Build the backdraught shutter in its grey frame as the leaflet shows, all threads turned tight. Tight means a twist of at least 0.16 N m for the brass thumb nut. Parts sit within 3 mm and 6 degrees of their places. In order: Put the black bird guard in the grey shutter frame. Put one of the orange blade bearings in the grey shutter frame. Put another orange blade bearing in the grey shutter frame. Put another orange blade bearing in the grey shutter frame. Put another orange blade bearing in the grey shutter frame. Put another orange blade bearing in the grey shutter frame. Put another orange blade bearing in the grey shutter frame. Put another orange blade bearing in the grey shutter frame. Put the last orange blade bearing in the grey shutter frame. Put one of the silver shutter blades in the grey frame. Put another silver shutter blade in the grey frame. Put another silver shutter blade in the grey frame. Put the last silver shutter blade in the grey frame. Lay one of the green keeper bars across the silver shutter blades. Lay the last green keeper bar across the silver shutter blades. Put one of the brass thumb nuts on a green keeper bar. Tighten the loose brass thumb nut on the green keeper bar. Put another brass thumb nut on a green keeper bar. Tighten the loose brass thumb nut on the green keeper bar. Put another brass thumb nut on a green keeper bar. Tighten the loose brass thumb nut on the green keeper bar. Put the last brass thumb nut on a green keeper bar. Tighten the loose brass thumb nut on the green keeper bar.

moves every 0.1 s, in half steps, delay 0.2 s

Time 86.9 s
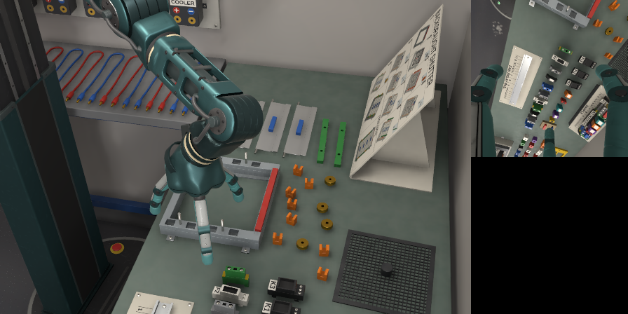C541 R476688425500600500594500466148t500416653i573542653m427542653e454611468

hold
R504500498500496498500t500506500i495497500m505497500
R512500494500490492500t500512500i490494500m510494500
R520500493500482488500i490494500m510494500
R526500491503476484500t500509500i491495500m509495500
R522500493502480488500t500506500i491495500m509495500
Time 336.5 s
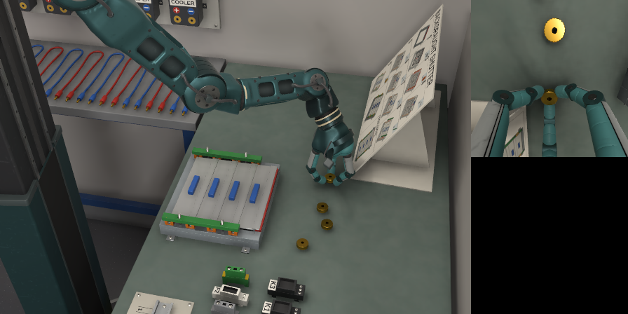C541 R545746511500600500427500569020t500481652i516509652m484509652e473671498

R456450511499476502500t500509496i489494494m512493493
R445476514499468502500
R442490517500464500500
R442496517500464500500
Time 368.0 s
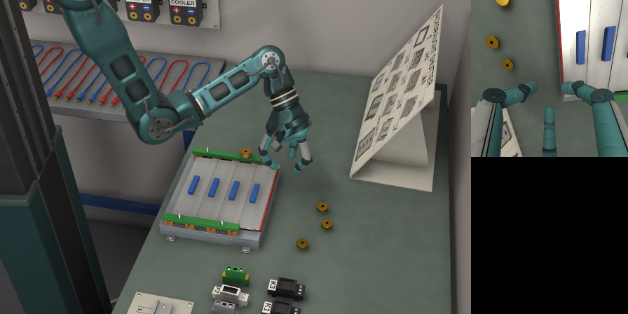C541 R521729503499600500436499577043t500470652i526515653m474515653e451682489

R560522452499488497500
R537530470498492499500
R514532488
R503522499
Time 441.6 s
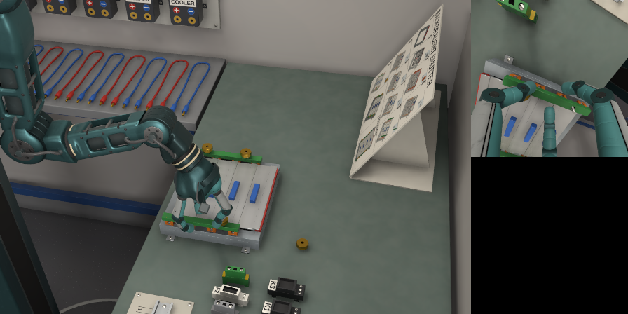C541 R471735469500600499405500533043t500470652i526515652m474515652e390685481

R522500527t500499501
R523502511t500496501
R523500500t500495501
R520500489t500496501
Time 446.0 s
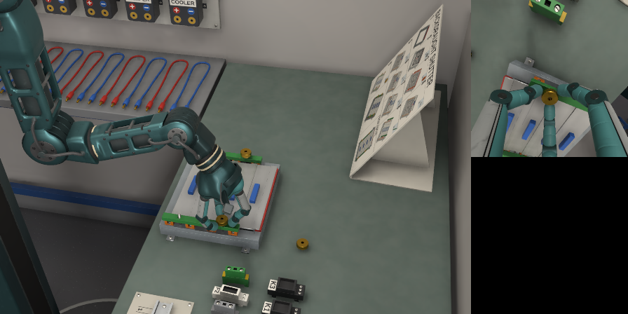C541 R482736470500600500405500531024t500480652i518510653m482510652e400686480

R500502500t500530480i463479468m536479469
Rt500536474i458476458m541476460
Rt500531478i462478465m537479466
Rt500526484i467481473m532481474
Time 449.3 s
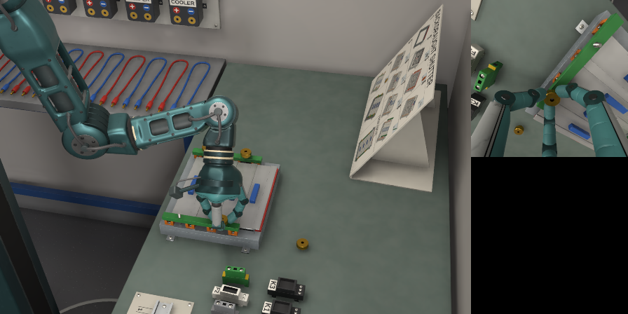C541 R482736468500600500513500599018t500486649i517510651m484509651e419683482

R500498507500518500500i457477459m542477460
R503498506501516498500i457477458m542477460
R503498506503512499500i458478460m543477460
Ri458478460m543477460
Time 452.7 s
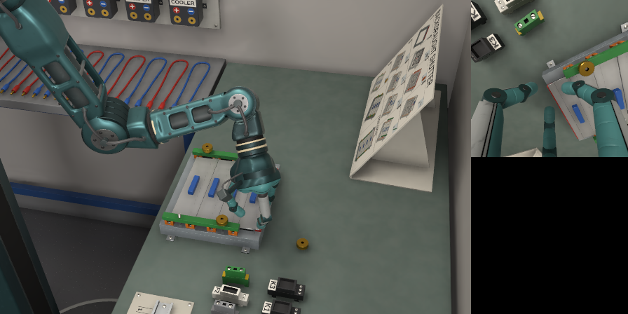C541 R502729466500600500464500593043t500471653i526515652m475515653e429680481

R548500493500464500500
R548498493501464498500
R546498492501466498500
R546502492501466498500
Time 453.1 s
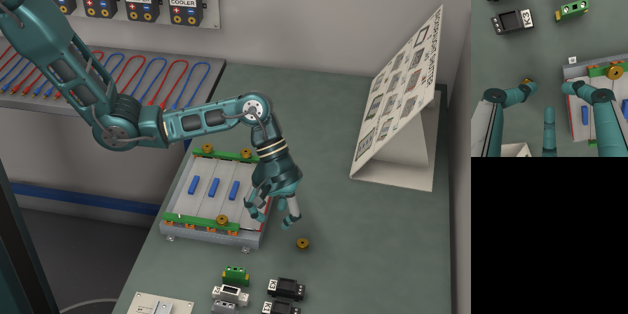C541 R512729465499600500440500580043t500471653i526515652m475515653e435678480

R546510492501466498500
R541518494500468500500
R528530496498480499500
R513536498499492497500
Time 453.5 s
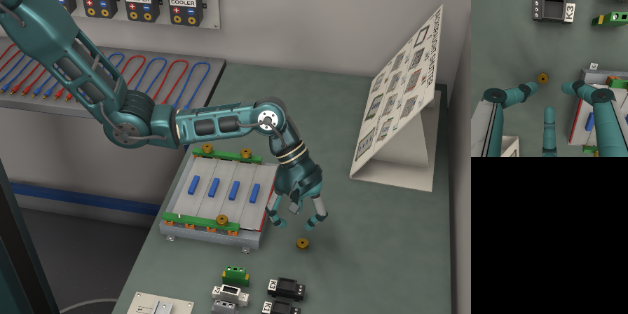C541 R522731463500600500421499561043t500471653i526515652m475515653e442675478

R502524501501498498500
hold
hold
hold
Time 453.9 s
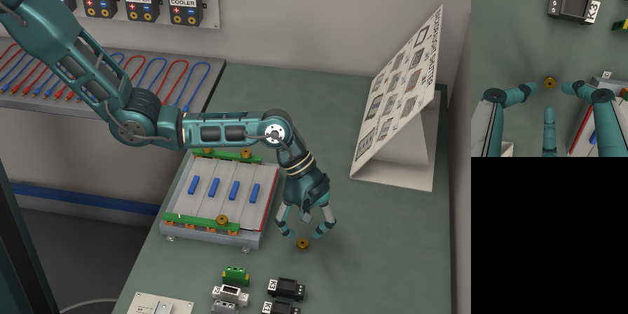C541 R525736463500600500417500556043t500471653i526515652m475515653e445673477

hold
R500516500t500501500m501499500
R498534499t500509497i489494496m511494496
R498546499500498500500t500502500i499499500m502499500
R500550500t500507498i492495497m508495497
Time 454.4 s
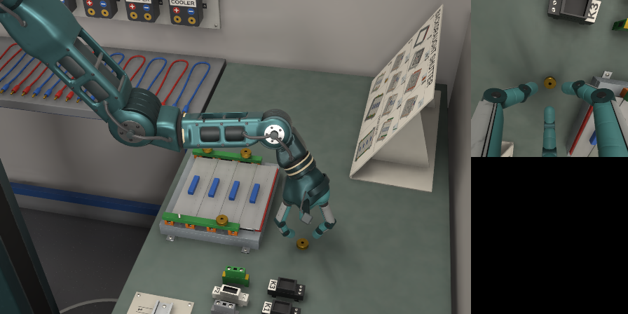C541 R525738463500600500417500556042t500471653i526515652m475515653e445673477

R500542500t500497501i503502502m496502502
R499528502t500498501
R499514502i503502502
hold
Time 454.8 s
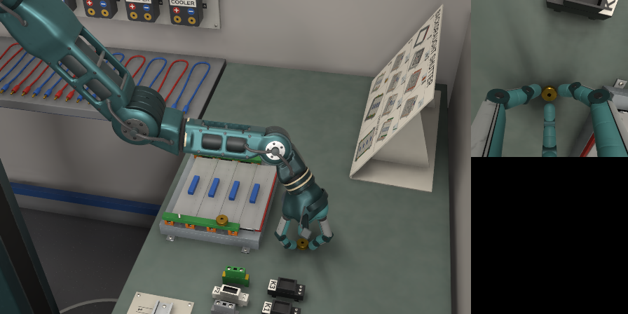C541 R525747463500600501417500555029t500477651i520511650m481511651e447671477

hold
Rt500503500i498499500m502499500
Rt500508500i493496500m507496500
Rt500512500i490494500m511494500
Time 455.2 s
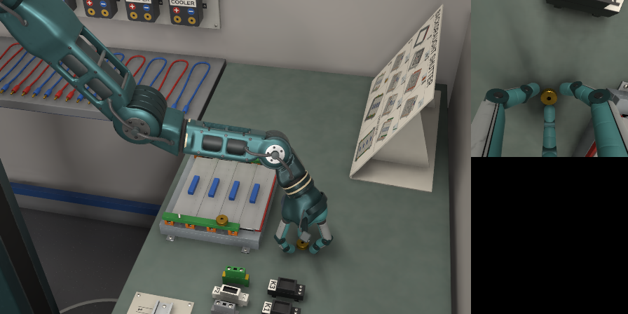C541 R525749463500600500417500555036t500473652i523513652m477513653e447671477

Rt500508500i492496500m507496500
Rt500504498i495497497m506497497
Rt500507496i490494494m510494494
R500498500t500510494i487492492m514492492
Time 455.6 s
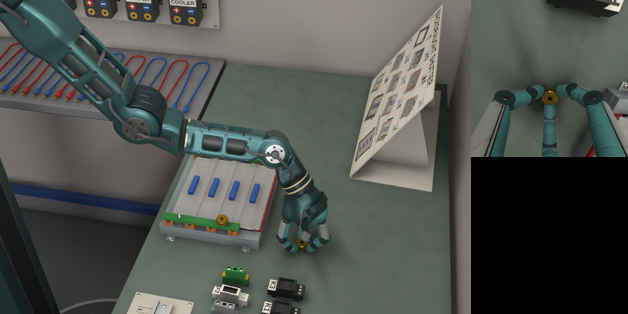C541 R525749463500600500417500555022t500481653i517510653m483510654e447671477

R501482498m512493493
R501460498
R498436499i488493494
R492420502
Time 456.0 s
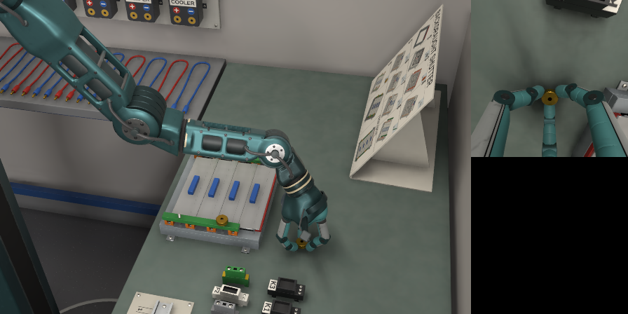C541 R525748463500600500417500555020t500482652i516510652m484509652e447672477

R471426506499494502500
R445444512499490502500
R423468517500486500500
R410488519500484500500
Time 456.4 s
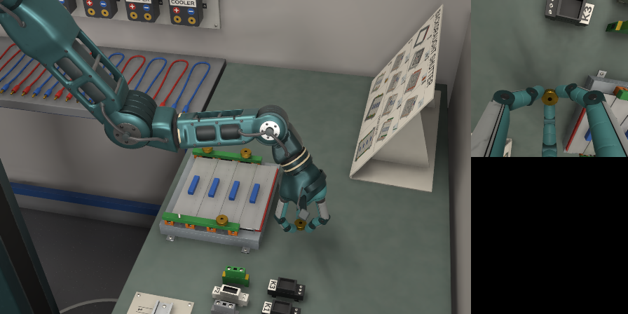C541 R522733463500600500416500554020t500482652i516510652m484509652e441675477

R404498518501482503500
R404500518501482503500
R411500517500482500500
R418500517500484500500
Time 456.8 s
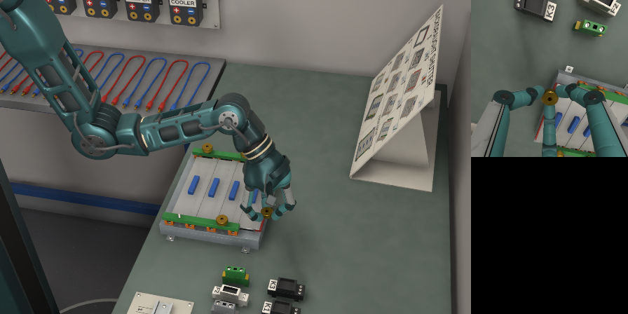C541 R503728467500600500410500544020t500482652i516510652m484509652e423682479

R437500512502488501500
R458500508501492503500
R479500504
hold
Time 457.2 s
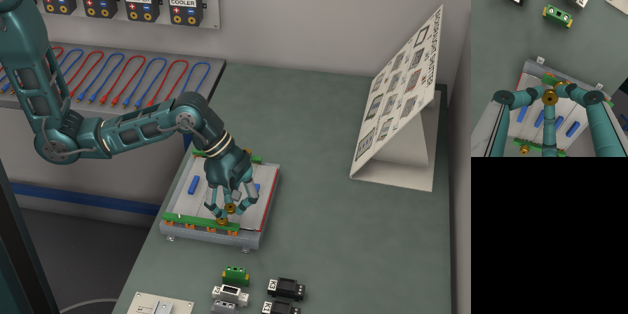C541 R486728470501600500406501533020t500482652i516510652m484509652e405685480

hold
hold
B499500501
R500500500 B490500505
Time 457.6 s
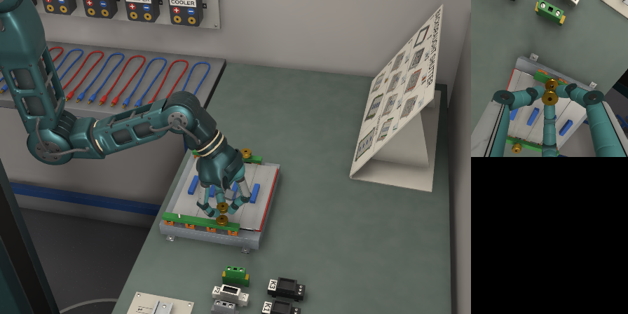C541 R483728471500600500405500532020t500482652i516510652m484509652e403686480

B475500513
B461499519
B454499522
R488494500 B455499521
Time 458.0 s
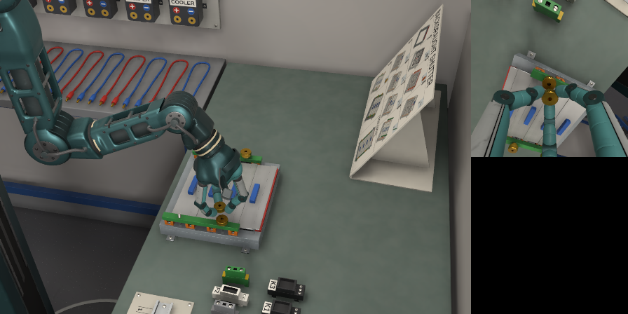C541 R480729472499600500404499530020t500482652i516510652m484509652e398686480

R496498499 B465500516
B481500509
hold
hold
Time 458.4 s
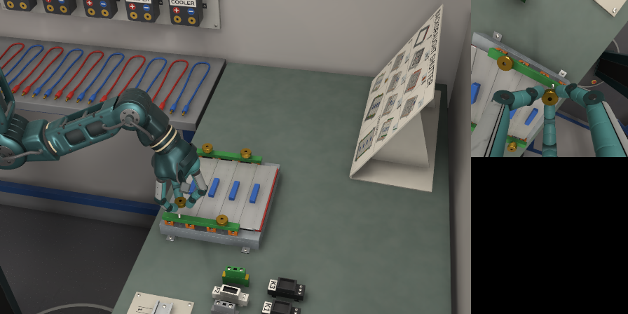C541 R459727475500600500403500523020t500482652i516510652m484509652e380686478

hold
hold
hold
hold
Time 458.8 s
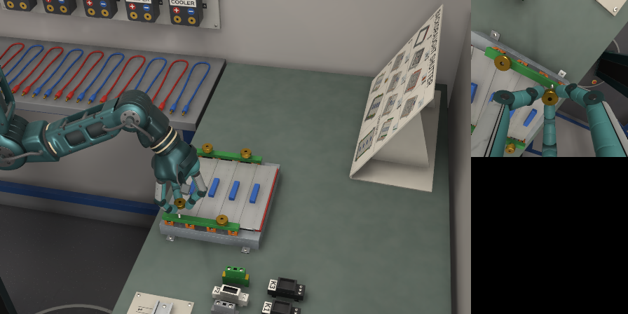C541 R461729475499600500403499523020t500482652i516510652m484509652e378686477

hold
hold
hold
R500502500
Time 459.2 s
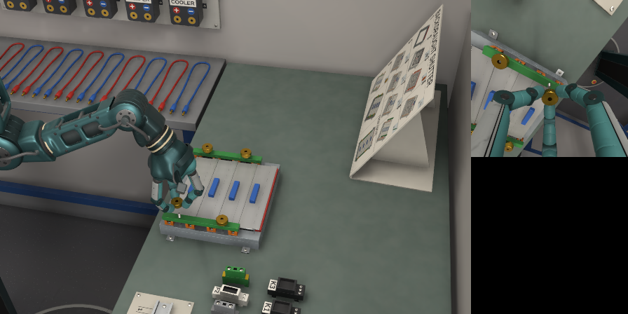C541 R459728475500600500403500523020t500482652i516510652m484509652e378686477

R496508499
R496518499
R499522502
R502522501
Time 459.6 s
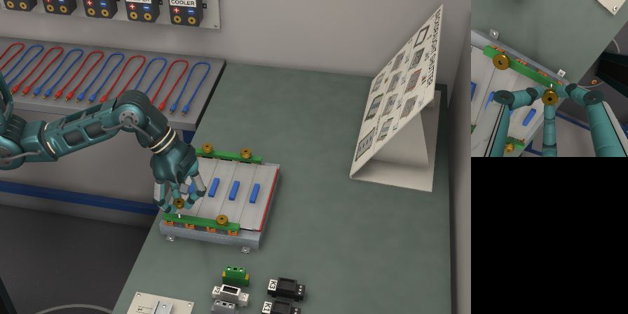C541 R460729475500600500403500523020t500482652i516510652m484509652e378686477

R503516502
R503506502501500498500
R500500500
R498502496
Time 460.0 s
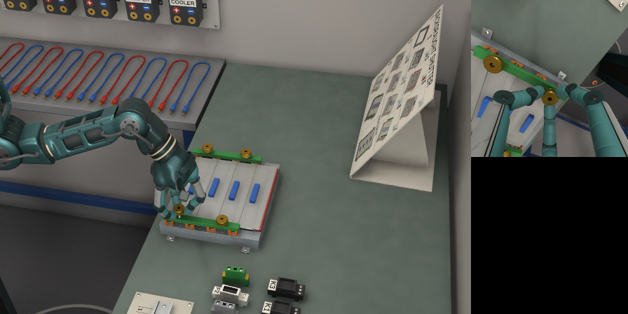C541 R460734475499600500403499523020t500482652i516510652m484509652e377686477

R498502496
R498502499
R497502500
R498502503i488492493
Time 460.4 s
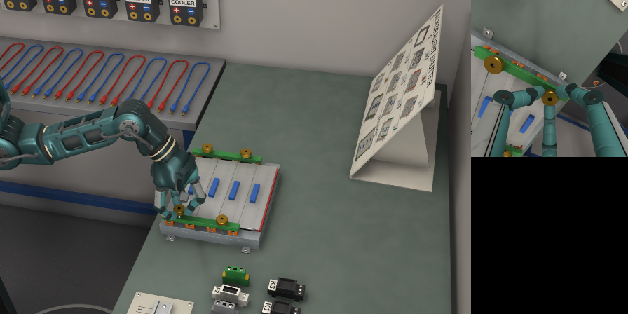C541 R460734475500600500403500523020t500482652i516509652m484509652e377686477

hold
R500502503
R502508501
R503512500
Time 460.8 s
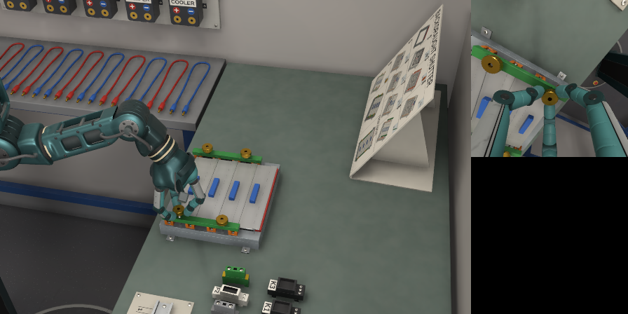C541 R459734475500600500403500523020t500482652i516509652m484509652e377686477

R502508501
hold
R502504501
hold
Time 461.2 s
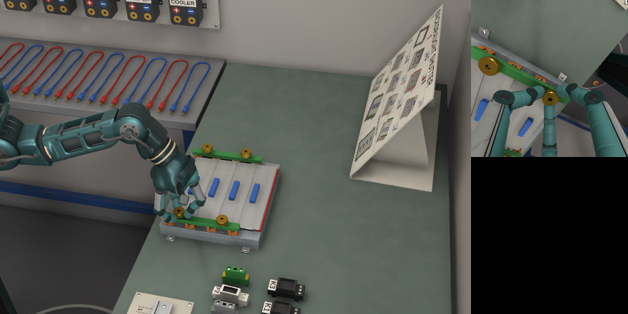C541 R459736475500600500403500523020t500482651i517510652m484509651e377686477

Rt500506497i491494495m508495496
Rt500502499i497498499m503498499
Rt500499500i501500500m499500500
Rt500499500m499501500
Rt500498500i501501500m498501500
Rt500497500i502501500m498501500
Rt500493500i505503500m495503500
Rt500491500i508504500m493504500
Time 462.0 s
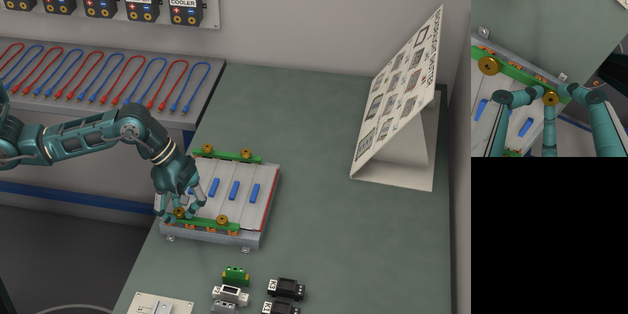C541 R459736475500600500403500523024t500481651i519511652m483510652e377686477

Rt500493501m494504501
Rt500496501i503502501
R497498500t500498501m498501501
R480492503m499501500
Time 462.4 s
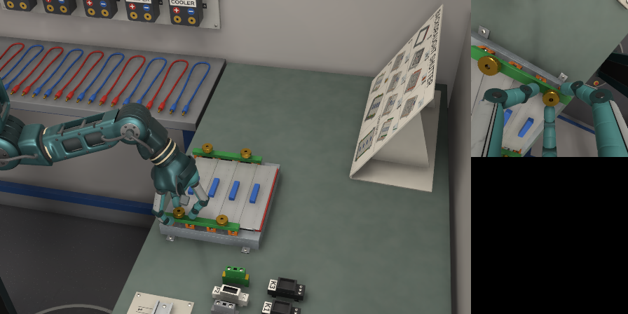C541 R459736476500600500403500523039t500472652i525515652m477513652e377686477

R465486504
R466490496
R474496484
R476500483t500507498
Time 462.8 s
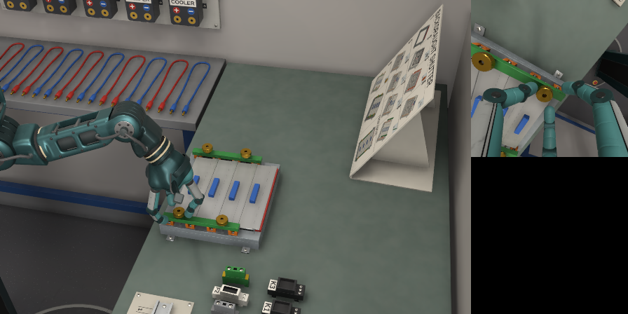C541 R456734476500600500403500523044t500468653i526515653m475514652e373686477

R470502491t500509497
R470500503t500510497
R474500516t500511497
R485500528t500510497
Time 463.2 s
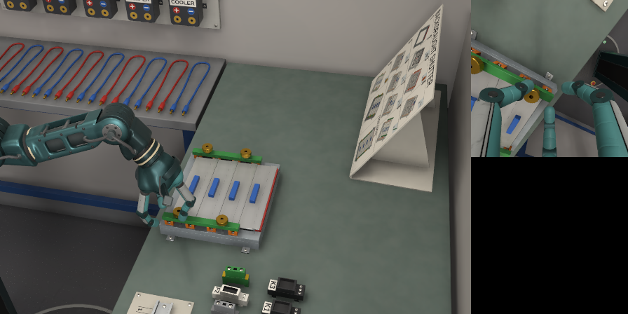C541 R451734473501600500403501523047t500464654i526515653m475515652e368685477

R494502535
R507502535t500501500
R513502527t500496502
R520500517t500495502
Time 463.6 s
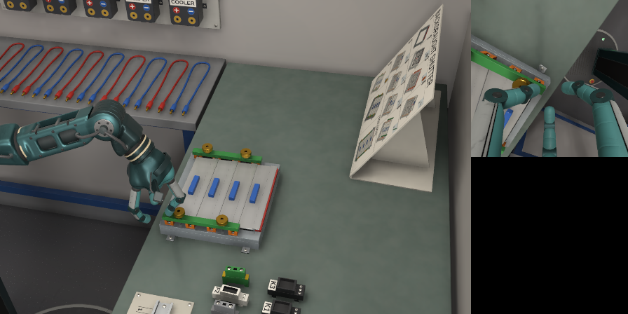C541 R447734477500600500403500523039t500475650i526515653m475515652e365685476

R524498507
R524498497t500496501
R524500487t500494501
R519500477t500493502
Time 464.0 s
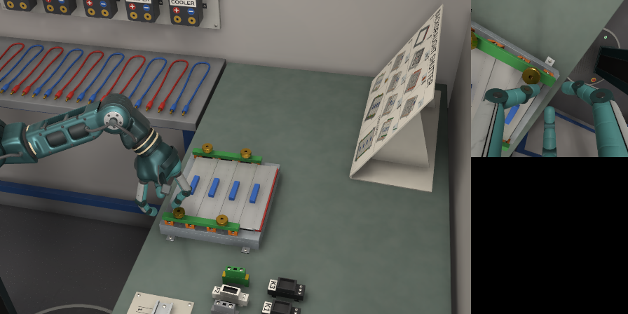C541 R451734482500600500403500523040t500475651i526515653m475515652e369685476

R509500467t500493502
R496502460t500494502
R484502461
R475502473t500504499
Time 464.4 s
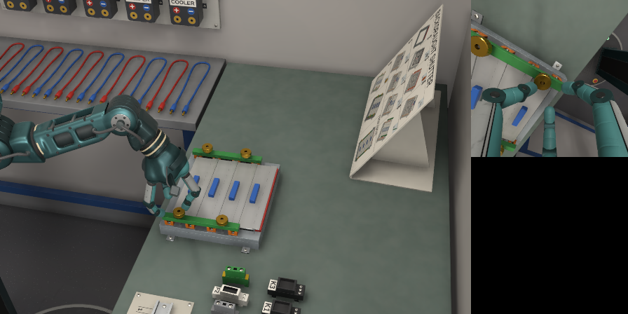C541 R455734479500600501402500522045t500467653i526515653m475515652e372685477

R470502486t500506499
R472500502t500508498
R476500513t500509498
R483502524t500510498
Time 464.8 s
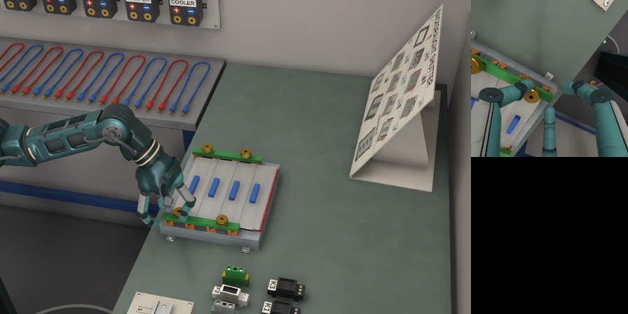C541 R451734473500600500403500523048t500463654i526515653m475515652e368685477

R490500535t500509498
R501500543t500507498
R513500536t500501499
R520502524t500499500
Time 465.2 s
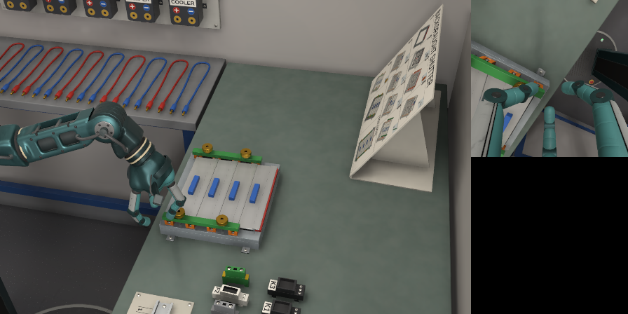C541 R447734476500600500403500524041t500473652i526515653m475515652e365685477

R522500511t500496501
R522500496t500496501
R521500488
R518500478t500494502
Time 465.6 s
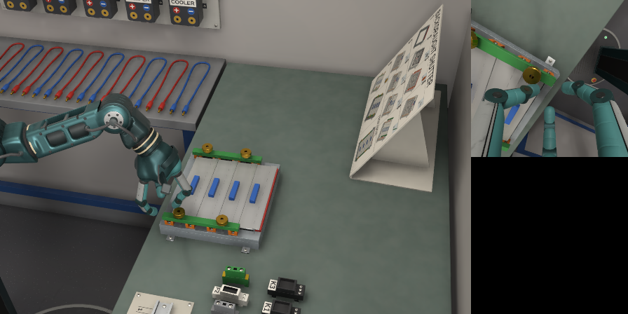C541 R451734482500600500403500523040t500474651i526515653m475515652e369685476

R511500468t500494502
R500500463t500494502
R488502459
R475502470t500503500
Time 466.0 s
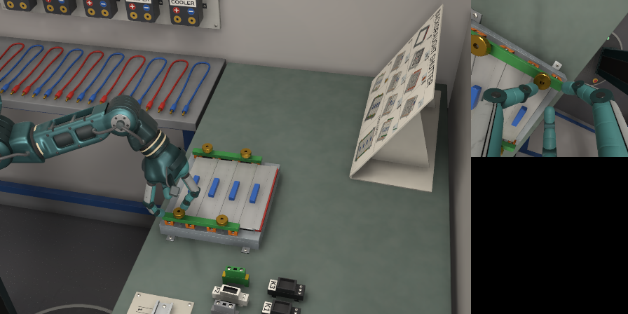C541 R455734480501600501402500522044t500469653i526515653m475515652e372685477

R468500482t500505499
R470500498t500507498
R473502510t500508498
R479502522t500509498
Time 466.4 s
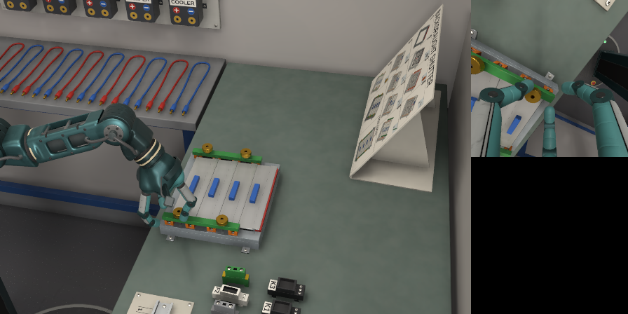C541 R452734473500600501403500523047t500463654i526515653m475515652e369685477

R488500531t500509498
R498500540t500507498
R511500540
R517502527
